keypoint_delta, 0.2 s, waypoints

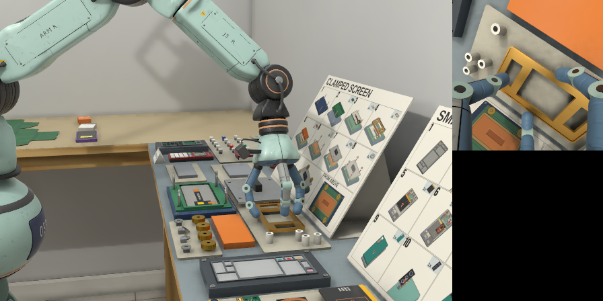R 104 372 1037, 6 94 -33, -17 34 92, 71, tips 0 -35 146, 42 24 147, -42 24 146. Base. Camera 410, 0 24 97, 100 1 0

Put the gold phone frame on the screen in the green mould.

R500500500499502504501499496t500505500i500500500m500500500 B500500500
